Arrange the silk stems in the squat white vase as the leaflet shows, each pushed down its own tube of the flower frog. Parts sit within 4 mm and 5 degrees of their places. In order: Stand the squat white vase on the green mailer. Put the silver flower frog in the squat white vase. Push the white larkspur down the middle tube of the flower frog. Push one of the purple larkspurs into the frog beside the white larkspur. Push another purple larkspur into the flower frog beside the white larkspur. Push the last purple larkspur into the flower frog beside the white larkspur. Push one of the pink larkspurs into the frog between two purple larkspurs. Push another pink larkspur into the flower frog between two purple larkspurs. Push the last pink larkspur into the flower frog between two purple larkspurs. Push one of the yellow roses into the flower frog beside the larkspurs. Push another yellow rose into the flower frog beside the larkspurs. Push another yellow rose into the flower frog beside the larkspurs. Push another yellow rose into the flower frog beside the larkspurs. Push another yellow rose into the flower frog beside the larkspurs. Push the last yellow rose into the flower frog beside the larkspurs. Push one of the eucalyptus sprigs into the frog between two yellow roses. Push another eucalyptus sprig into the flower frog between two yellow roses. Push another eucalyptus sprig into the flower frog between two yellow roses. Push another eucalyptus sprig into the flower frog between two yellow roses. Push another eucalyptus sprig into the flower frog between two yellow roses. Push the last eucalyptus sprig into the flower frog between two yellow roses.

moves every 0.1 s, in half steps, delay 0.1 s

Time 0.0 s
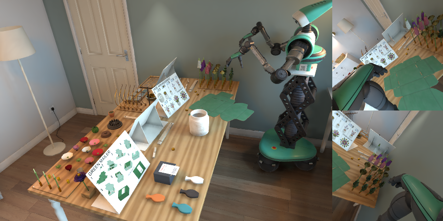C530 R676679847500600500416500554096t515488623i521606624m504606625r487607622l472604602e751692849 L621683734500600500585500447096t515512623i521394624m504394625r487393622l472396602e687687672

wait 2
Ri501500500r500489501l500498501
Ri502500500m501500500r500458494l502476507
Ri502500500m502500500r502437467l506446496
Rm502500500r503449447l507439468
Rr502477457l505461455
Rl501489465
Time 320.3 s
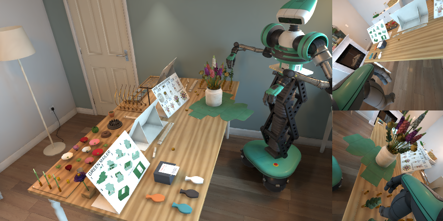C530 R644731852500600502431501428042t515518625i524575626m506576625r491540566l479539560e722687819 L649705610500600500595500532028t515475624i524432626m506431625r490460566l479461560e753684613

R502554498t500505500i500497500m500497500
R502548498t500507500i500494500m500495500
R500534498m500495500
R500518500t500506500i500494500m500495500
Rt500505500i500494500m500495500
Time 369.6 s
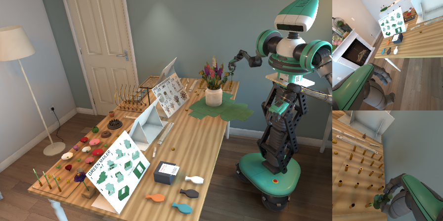C530 R649741869500600502433499575023t515526625i524564625m507563626r490540566l478539560e675690769 L634705555500600500592500539028t515475624i524432626m506431625r490460566l479461560e737684566

Ri500495500
R500498500t500508498i499498499m500497499r500500499l501500499
R500484500t501516496i499496498m499494498r500500497l501500497
R500468500t502522494i498494497m499492497
R500452500t502516496i499493498m500493498r500500497l501500497
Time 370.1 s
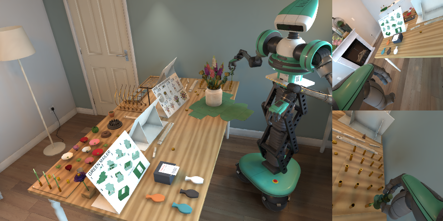C530 R649739869500600502433499575020t515528624i524563625m506562625r490540564l479539558e675690769 L634705555500600500592500539028t515475624i524432626m506431625r490460566l479461560e737684566

R500446500t501511497i499493498m500494498r500500497l501501497
R500452500r500500497
R500462500r500500497l500500498e494496502
R500478500i499494498r500500497l500500498
hold
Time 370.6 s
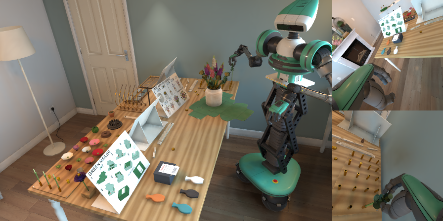C530 R649727869500600502433499575020t516528624i524563625m506562625r490540560l479540554e675690769 L634705555500600500592500539028t515475624i524432626m506431625r490460566l479461560e737684566

hold
R488488497500498496500t500512497r500501498l500501498
R471474490501496492500
R444468478501496490500
R421470468499496490500r499501499l500501499
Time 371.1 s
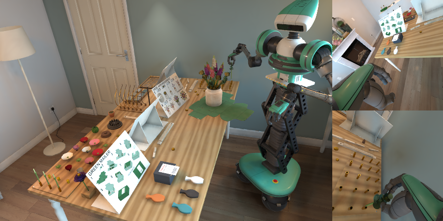C530 R643723867505600502432502573020t515528624i524563625m506562625r491541557l479541551e672691768 L634705555500600500592500539028t515475624i524432626m506431625r490460566l479461560e737684566

R407470463499496492500t501513497i499493498m500494497
R403472461499496492500t501515496i499492498m500493497r499502499
R401476459499496492500t501517495i498491497m500492496
R401476459499494492500
R401476459500494494500r500501500
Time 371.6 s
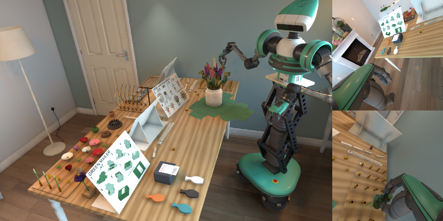C530 R620717856512599503430507571019t515528624i524563625m506561625r490542556l478542551e665692766 L634705555500600500592500539028t515475624i524432626m506431625r490460566l479461560e737684566

R401476457498496496500
R401476457498496496500
R401474457500496496500
R403472457500496496500t501515496i499493498m499494497
R404470455498494496500t501516496m499493497
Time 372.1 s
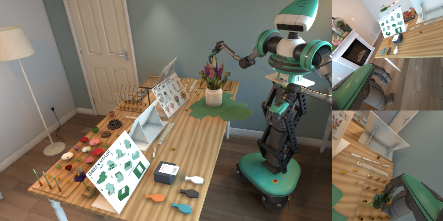C530 R593710844517598503428510568019t515528624i523563625m506561624r490543556l478542551e654689765 L634705555500600500592500539028t515475624i524432626m506431625r490460566l479461560e737684566

R404468453500494498500t501517495i499492498m500492497
R406468451500494498500m500492497
R408468449500494498500
R410466447500496498500
R411466440500496496500
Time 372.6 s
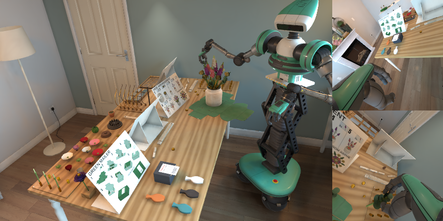C530 R566701829521598504425514564019t515528624i524563625m506562625r490543556l478542551e638679765 L634705555500600500592500539028t515475624i524432626m506431625r490460566l479461560e737684566

R413468436500494496500
R419470430500494494500
R424470423499494492500
R429474415499494492500
R439480408501496490500
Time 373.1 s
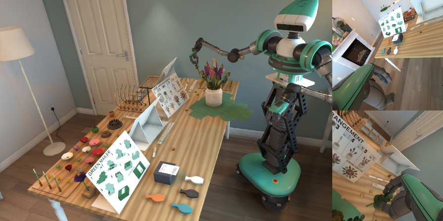C530 R547694812528596505423519561019t515528624i524563625m506562625r490543556l478542551e626670761 L634705555500600500592500539028t515475624i524432626m506431625r490460566l479461560e737684566

R449488402501496486500
R460492397501496482500
R472502394502496480500
R484512395502496478500
R499526404502496474500
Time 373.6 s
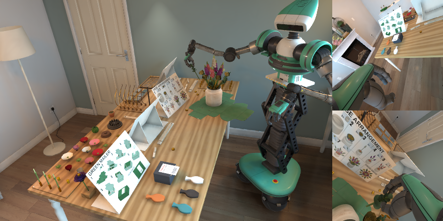C530 R536694782544589508426531559019t515528624i524563625m506562625r490543556l478542551e613662746 L634705555500600500592500539028t515475624i524432626m506431625r490460566l479461560e737684566

R512534419502496474500
R522540446500496478500
R526540472499496482500
R525534490499496488500
R520526499500498494500t499511498i499494498m500494498
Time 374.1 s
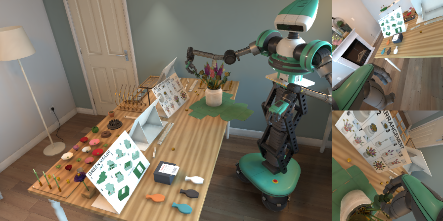C530 R541702769559580511431544558019t515528624i524563625m506562625r490543556l478542551e612665740 L634705555500600500592500539028t515475624i524432626m506431625r490460566l479461560e737684566

R516520503
R512514501
R506506502500500498500t500512497
hold
R500498500
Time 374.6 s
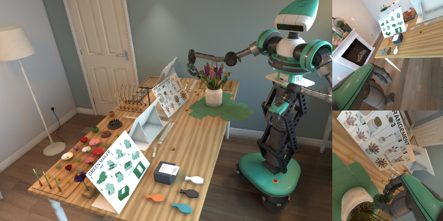C530 R545706769561578511431545557020t514527625i524563625m506562625r490543556l478542551e614669741 L634705555500600500592500539028t515475624i524432626m506431625r490460566l479461560e737684566

hold
R502500500
R504502498
R508504495
R508504495
R508506497
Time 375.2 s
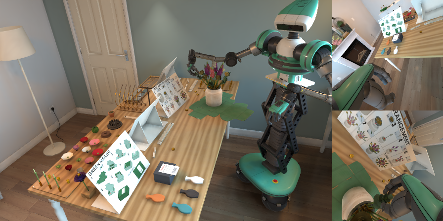C530 R545707768561578511431545557020t514527625i524563625m506562625r490543556l478542551e615671741 L634705555500600500592500539028t515475624i524432626m506431625r490460566l479461560e737684566

R508506497t502512496m500494497
R508506499
R506506502
R504506502
R504506502
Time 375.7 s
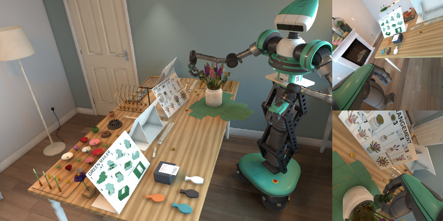C530 R547709768561578511431545557020t515527624i524563625m506561624r490543556l478542551e617673741 L634705555500600500592500539028t515475624i524432626m506431625r490460566l479461560e737684566

R504508502498502498500
R504508502
R504508504
R506508504
R506508504500502498500
